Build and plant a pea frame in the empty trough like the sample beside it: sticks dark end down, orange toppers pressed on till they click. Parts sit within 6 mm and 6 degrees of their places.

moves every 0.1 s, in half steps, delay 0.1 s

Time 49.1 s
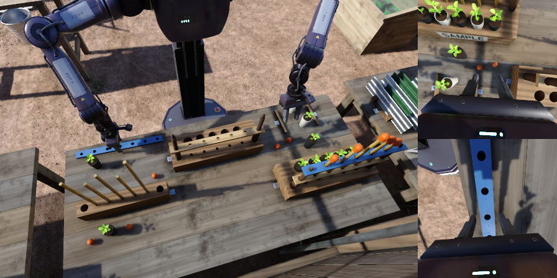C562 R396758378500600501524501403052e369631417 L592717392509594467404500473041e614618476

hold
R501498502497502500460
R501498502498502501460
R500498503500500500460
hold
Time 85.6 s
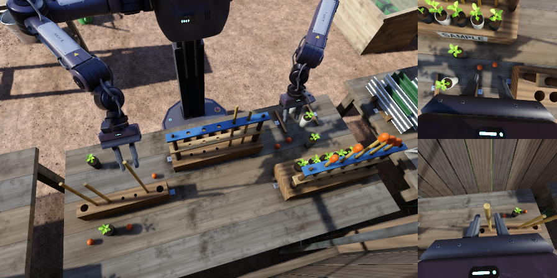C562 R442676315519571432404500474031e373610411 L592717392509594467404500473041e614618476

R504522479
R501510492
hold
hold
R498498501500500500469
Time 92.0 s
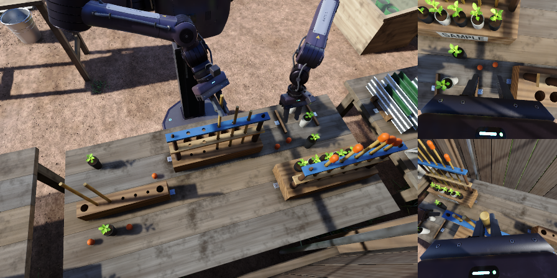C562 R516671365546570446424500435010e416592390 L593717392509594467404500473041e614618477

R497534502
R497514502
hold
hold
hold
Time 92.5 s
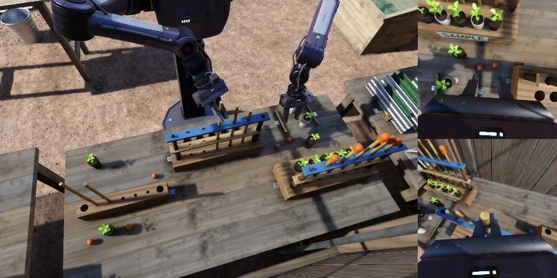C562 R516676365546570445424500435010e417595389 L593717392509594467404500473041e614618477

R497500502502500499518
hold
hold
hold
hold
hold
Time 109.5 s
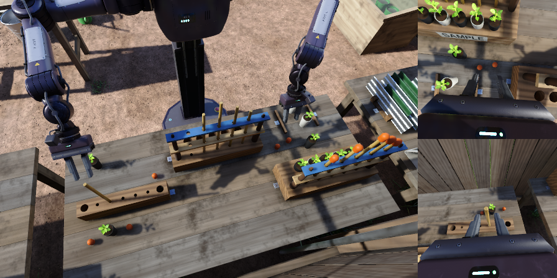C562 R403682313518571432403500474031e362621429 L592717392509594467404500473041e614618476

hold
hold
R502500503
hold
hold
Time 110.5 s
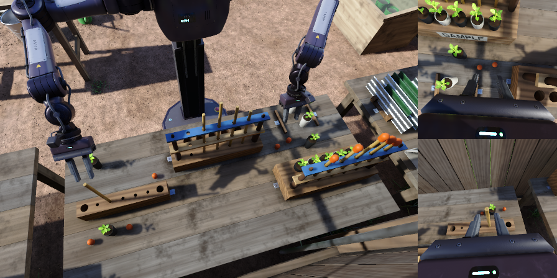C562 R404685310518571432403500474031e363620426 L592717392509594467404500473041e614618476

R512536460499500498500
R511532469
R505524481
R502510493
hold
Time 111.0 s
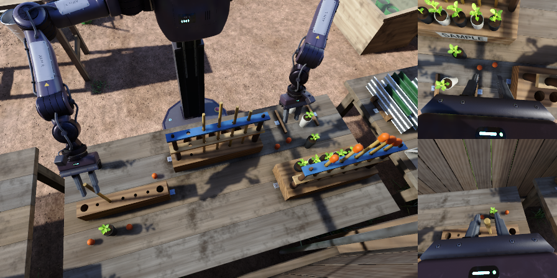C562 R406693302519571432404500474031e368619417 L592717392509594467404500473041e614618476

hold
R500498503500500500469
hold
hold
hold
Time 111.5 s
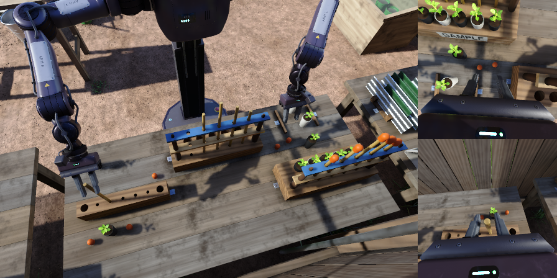C562 R406693302519571432403500474018e368619417 L592717392509594467404500473041e614618476

hold
hold
hold
hold
hold
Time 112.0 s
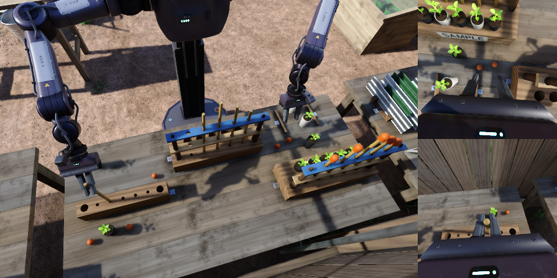C562 R406693302519571432403500474010e368619417 L592717392509594467404500473041e614618476

hold
hold
R501476502
R501452502
R500426503
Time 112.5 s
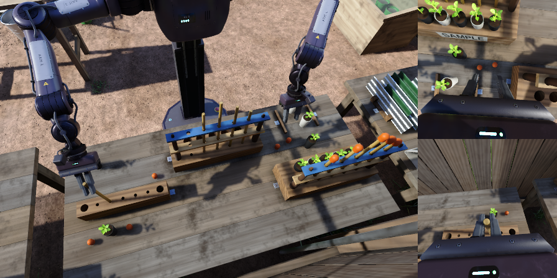C562 R406688302519571432403500474010e367619418 L592717392509594467404500473041e614618476

R502408506
R515400513500498500500e499478506
R534400524500494500500
R554402537500492500500
R568408548501488502500
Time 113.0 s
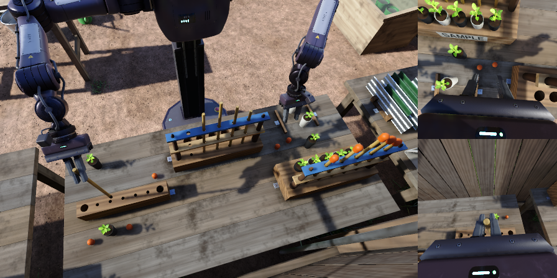C562 R413662307521570432405500470010e365615422 L592717392509594467404500473041e614618476

R577414554500486500500
R584418556500486500500
R585424558500484500500
R589426560500484500500e515468483
R592432563502484499500e518464481
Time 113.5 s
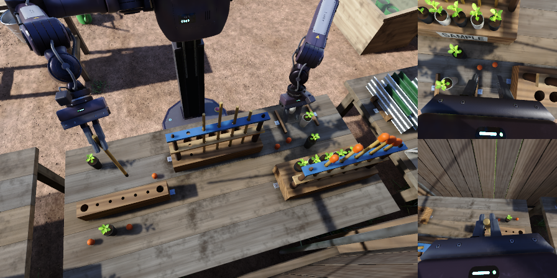C562 R436640322530570435410500457010e367610421 L592717392509594467404500473041e614618476

R593436564502484499500e521464478
R594442566500484500500e526460478
R596448568500484500500e528456478
R600454570500484500500
R600462570500484500500
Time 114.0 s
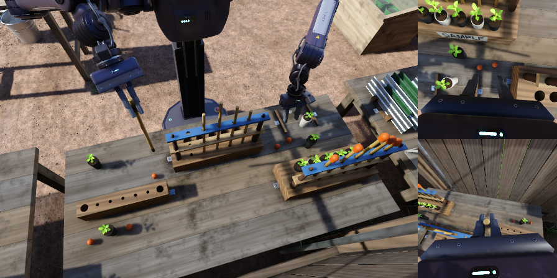C562 R462625340539570441417500445010e373599416 L592717392509594467404500473041e614618476

R600472570500486500500
R598484568500488500500
R580500557500490500500e538466478
R559514543500492500500
R528520524
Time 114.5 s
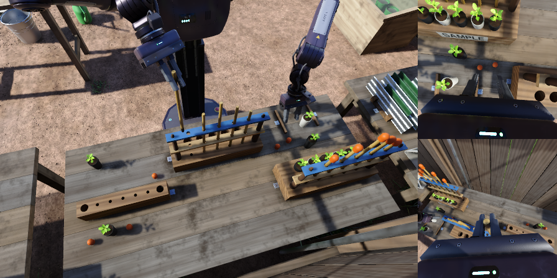C562 R486623356545571445423499436010e384589409 L593717392509594467404500473041e614618476

R507518509
R497510502
hold
R497500502
hold
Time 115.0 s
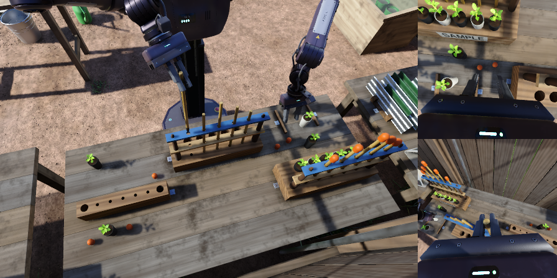C562 R487626357545571446423500436010e384590409 L592717392509594467404500473041e614618476

hold
hold
R496498501
R493498501
hold
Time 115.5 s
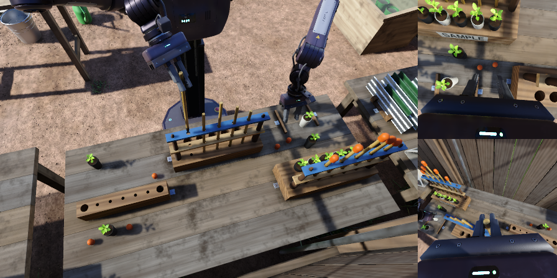C562 R487626357545571446423500436010e384590409 L593717392509594467404500473041e614618476

hold
hold
R500512503
R502526503500500497500
R501536502
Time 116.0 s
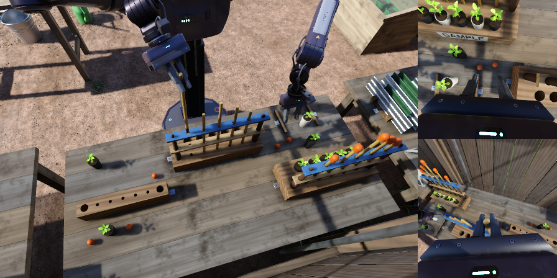C562 R487629357546570446423500436010e383591408 L593717392509594467404500473041e614618476

R498544501
R497562502
R498580504e495526491
R500590503e497528490
R500596503e497534487
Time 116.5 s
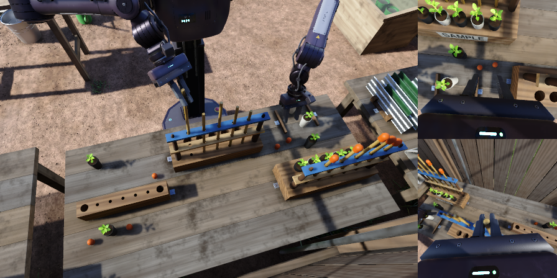C562 R487648357546570446423501436010e382598406 L593717392509594467404500473041e614618476

R497598502e497540487
R497596502e500536487
R498596501
R500596503
R498592504
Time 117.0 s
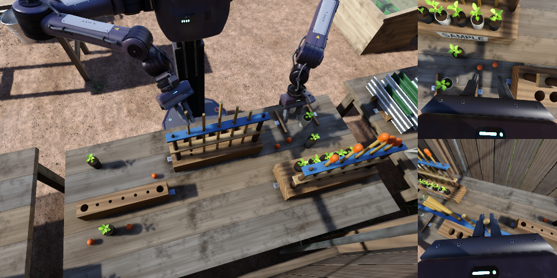C562 R487675357546570446423501436010e382608403 L593717392509594467404500473041e614618476

R497582502
R498558501
R498534501
R498514504
R498502504
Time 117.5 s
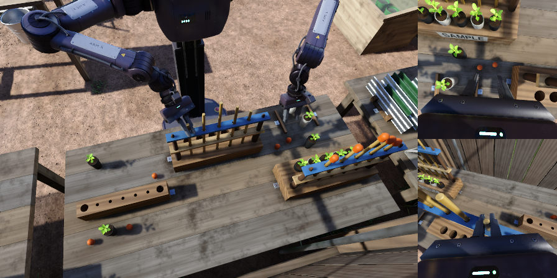C562 R487689357546570445423500436010e382615401 L592717392509594467404500473041e614618476

R500500503
hold
R498500501500500500518
hold
hold
hold
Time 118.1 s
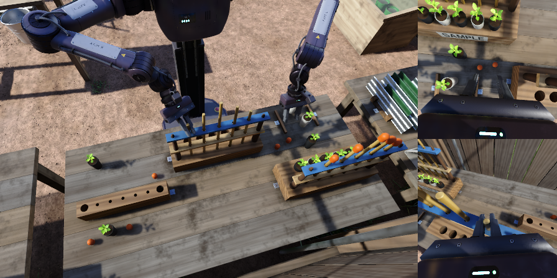C562 R487690357546570445423500436023e382615401 L593717392509594467404500473041e614618476

hold
hold
hold
hold
R500498503
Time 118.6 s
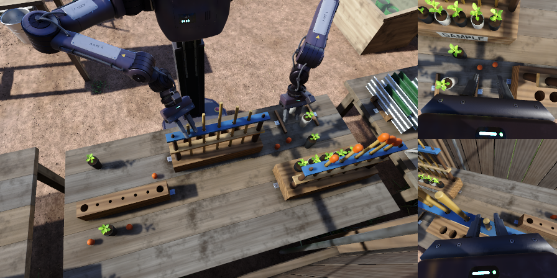C562 R487690357546570445423500436028e382615401 L593717392509594467404500473041e614618476

hold
hold
hold
R490484513 L504518499506502501500
R478468524501500502500 L512542496511502501500
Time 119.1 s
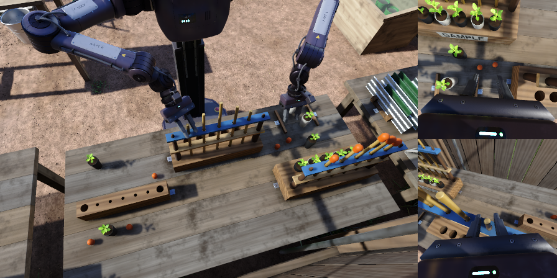C562 R487689358546570445423500436028e382615402 L593717392509594467404500473041e614618475

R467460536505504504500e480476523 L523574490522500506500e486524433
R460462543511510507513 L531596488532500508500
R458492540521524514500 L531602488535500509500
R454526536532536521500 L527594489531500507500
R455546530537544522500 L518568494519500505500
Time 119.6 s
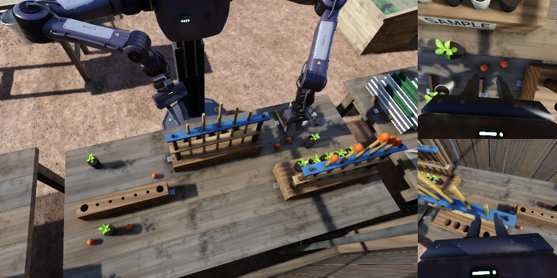C562 R477683368534579449416501446040e383607402 L600741389502600492403500474041e605628451

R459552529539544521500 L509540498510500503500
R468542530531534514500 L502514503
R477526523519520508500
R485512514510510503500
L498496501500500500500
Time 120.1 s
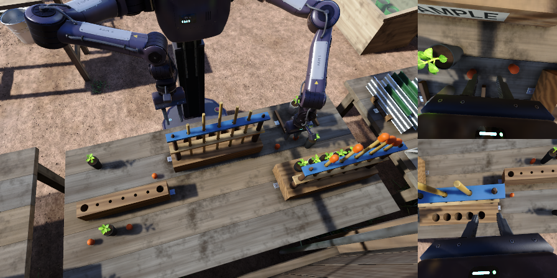C562 R469694374509594467404500473041e392606395 L602749388500600500403500474041e602632447

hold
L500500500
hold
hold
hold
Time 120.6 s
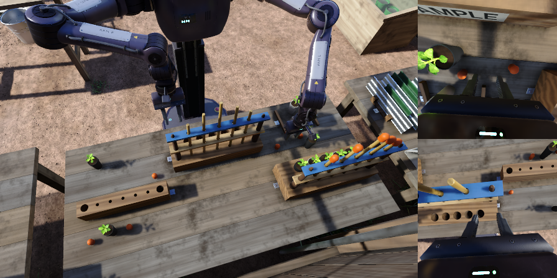C562 R469694374509594467403500474041e392606395 L602749388500600500403500474041e602632447

hold
L516494508
L538490516
L561486523
L572486528
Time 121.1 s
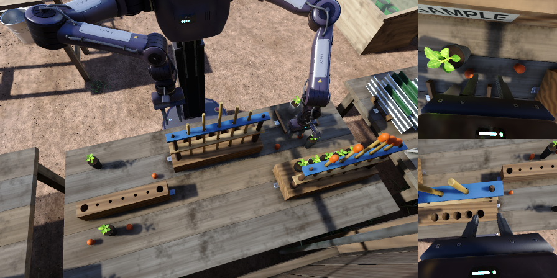C562 R469694374509594467403501474041e392606395 L610747391500600500403500474041e604631450

L553498522
L527512512
L508512507e495518494
L500504503e496514495
hold
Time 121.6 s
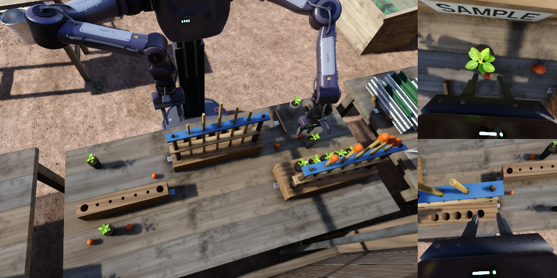C562 R469694374509594467403500474041e392606395 L618749394500600500403500474041e605632452

hold
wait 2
L497496500
L496496501
hold
hold
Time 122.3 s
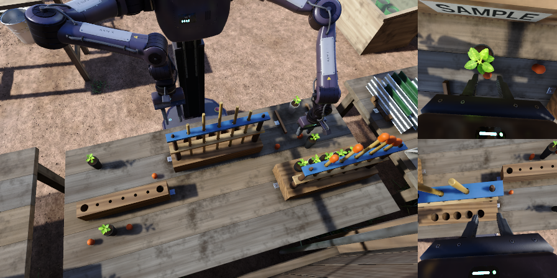C562 R469694374509594467403500474041e392606395 L617749394500600500403500474041e605632452

hold
L498508501
L498520504
L496530505
L497536502
L498530501
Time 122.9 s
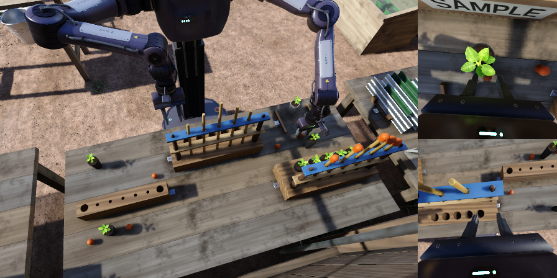C562 R469694374509594467403500474041e392606395 L617754394500600500403500474041e603636450

L498518501
L500508503
hold
hold
L498496501500498500460
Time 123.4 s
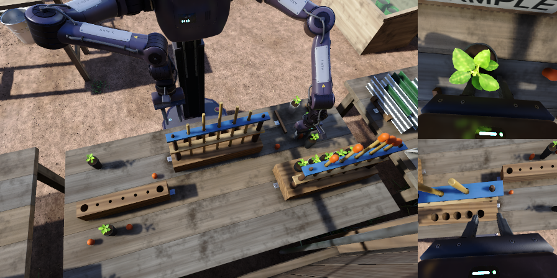C562 R469694374509594467403500474041e392606395 L617758394500600500403500474041e602638449

hold
hold
hold
hold
hold
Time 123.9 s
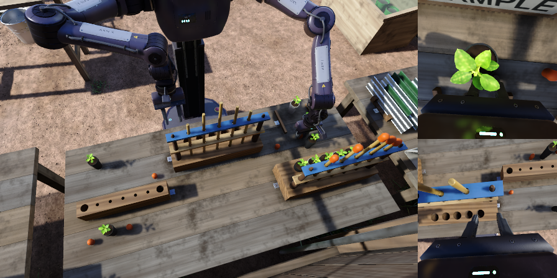C562 R469694374509594467403500474041e392606395 L617758394500600500404500473022e602638449

hold
hold
L496476501
L493452501
L478422497
L457398493
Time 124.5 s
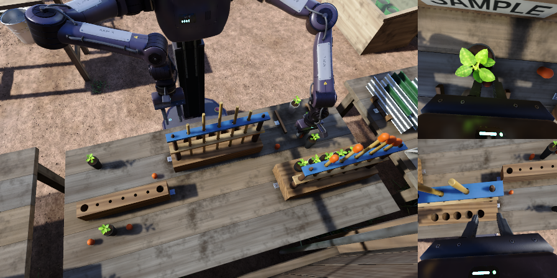C562 R469694374509594467403500474041e392606395 L616751394500600500404500473022e606632453

L441388490
L436390489
L432394487
Re502502499 L429396487e495456491
L426398486
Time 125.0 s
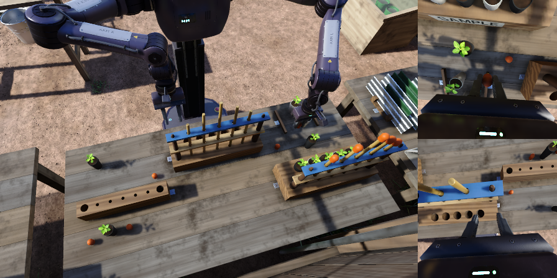C562 R469694374509594467403500474041e392606395 L600722390500600499404500474022e609619457

L422398485e486450478
L419400484e477444467
L419402484e469434463
L417406484e462428464
L415410482e452422464
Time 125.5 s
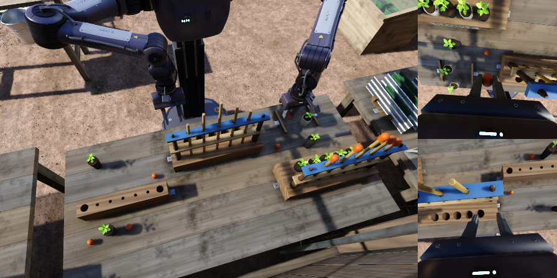C562 R469694374509594467403500474041e393606395 L579694385500600500404500473022e603602451

L411412483e446426463
L407414481e439430464
L404422481e430432466
L404434481e432448464
L414458483e440468465
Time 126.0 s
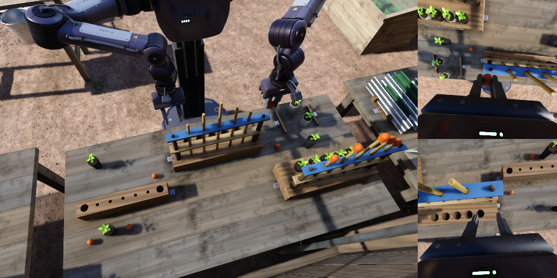C562 R469694374509594467403500474041e393606395 L554672379500600500404500473022e586583443

L432480487e447476470
L461500492e467490480
L487512500
L501512504
L502504503
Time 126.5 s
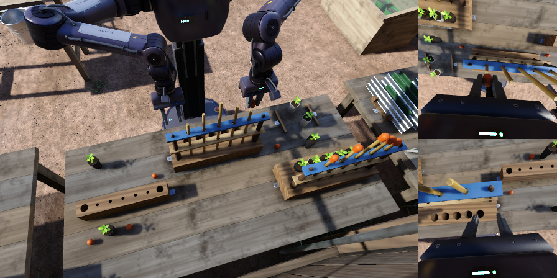C562 R468694374509594467403501474041e392606395 L541669376500600500404500473022e580581439

hold
hold
L500498503
hold
hold
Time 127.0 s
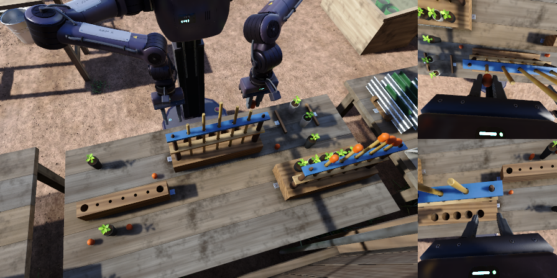C562 R469694374509594467403501474041e392606395 L541670376500600500404500473022e580581439

L504500505
hold
hold
hold
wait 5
L501512502
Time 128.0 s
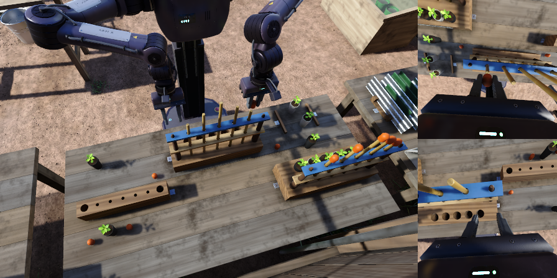C562 R469694374509594467403501474041e392606395 L541670377500600500404500473022e580581439

L501526502
L501530502
L500528503
L500522503
L500514503
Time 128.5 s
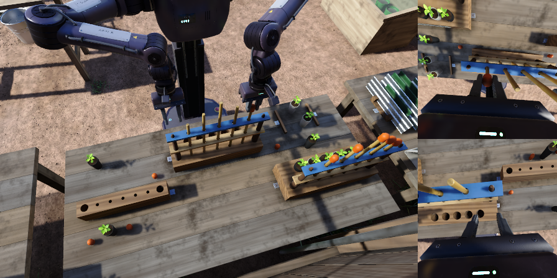C562 R469694374509594467403501474041e392606395 L541677376500600500404500473022e581584437

L500508503
hold
hold
hold
L502506503
L502516503
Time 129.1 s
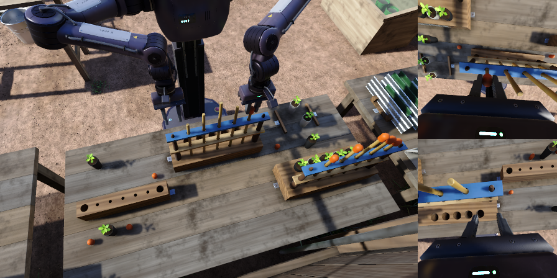C562 R469694374509594467403501474041e392606395 L541678376500600500404500473022e581585436

L500522503
L501524504
L501524504
hold
hold
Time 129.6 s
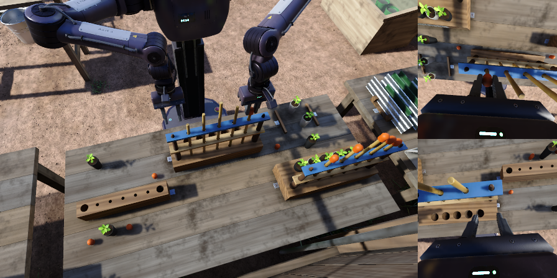C562 R468694374510594467403501474041e393606395 L541680376500600499404500473022e581586436

hold
L501512504
L501502504502500499514
L500498503
hold
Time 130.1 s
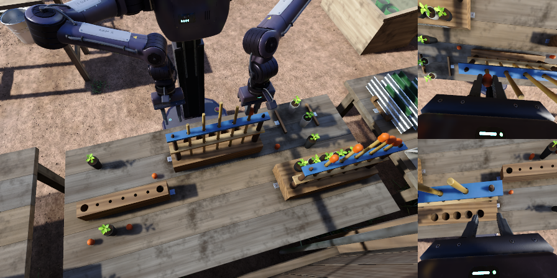C562 R469694373509594467403501474041e393606395 L541680376501600500404500473022e580586435

hold
hold
L501498504
hold
hold
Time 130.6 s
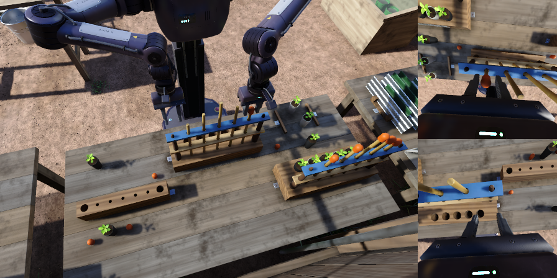C562 R469694374509594467403501474041e392606395 L541680376501600500404500473036e581586436

hold
hold
hold
hold
hold
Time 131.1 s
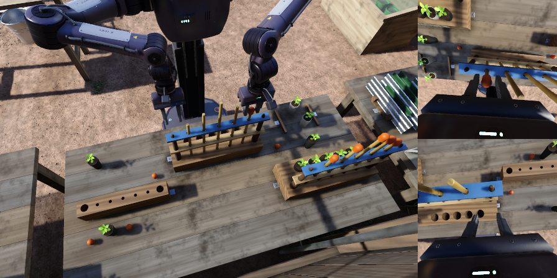C562 R469694374509594467403501474041e392606395 L541680376501600500404501473036e581586436

hold
hold
hold
L500480503
L503460500500502500506
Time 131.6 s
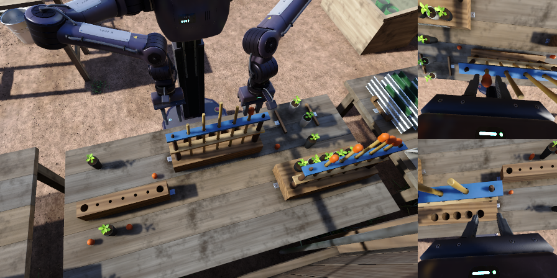C562 R469694374509594467403501474041e392606395 L541679376501600500404501473036e581585436

L518458484500504500500e485480504
L537474466500506500500e482488496
L560508451500510500500
L580542443500514500500
L586566448500516500500e505556468
